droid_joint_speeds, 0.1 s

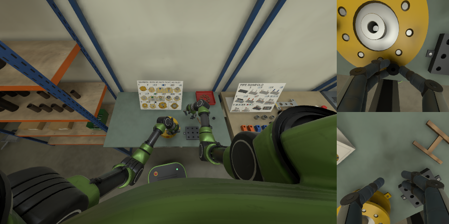R joints 17 8 76 38 -70 106, 537 -290 918, 0 0 -100, -66 -75 0, 34, tips 0 -26 145, 12 25 146, -12 25 147. L joints -38 9 74 37 -66 108, 409 -108 907, 0 2 -100, -17 -99 -2, 16, tips 0 20 144, 12 -14 146, -12 -14 146. Torso joints 839. Base. Head -11 60. Camera 99 -14 1828, 49 -9 -87, -19 -98 0

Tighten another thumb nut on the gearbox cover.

[0.00, 0.00, -0.01, 0.00, 0.00, 0.00, 0.73, 0.000, 0.000, 0.000, 0.000, 0.000, 0.000, 0.000, 0.000, 0.000, -0.03, 0.54, -0.78, -0.26, -1.22, -1.78, 0.98, 0.000, 0.000, 0.000, 0.000, 0.000, 0.000, 0.000, 0.000, 0.000, 0.000, 0.000, 0.000, 0.00, 0.00, 0.00]
